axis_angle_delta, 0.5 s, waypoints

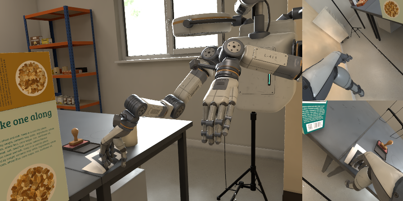R 509 -388 769, 3 9 -100, 18 -98 -9, 50, tips 15 14 125, 21 79 126, 4 79 125, -13 80 121, -28 81 110. L 531 -16 930, 0 0 -100, -100 0 0, 96, tips 15 12 123, 21 -106 124, 4 -106 125, -13 -107 122, -28 -104 102. Camera 1153 202 1136, -82 -54 -17, -54 84 -7

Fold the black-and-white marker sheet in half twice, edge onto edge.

right position: 0.0 -0.1 -1.9; rotation: -0.58 -0.80 0.14 0.1; gripper: 5.0; thumb: 0.0 0.0 0.0; index: 0.0 0.1 0.0; middle: 0.0 0.0 0.0; ring: 0.0 0.0 0.0; little: 0.0 0.0 0.0
left position: 0.0 0.0 0.0
